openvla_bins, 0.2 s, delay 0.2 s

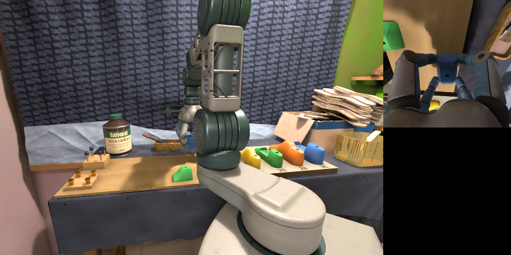R 1 63 724, -1 97 26, 50 -22 84, 66, tips 0 -43 157, 43 0 157, 0 41 157, -41 0 157. Base. Camera 324, 1 -97 -25

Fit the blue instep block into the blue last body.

161 114 125 127 103 121 80 128 128 128 128 128 128 128 128 128 128 128 128 128 128 128
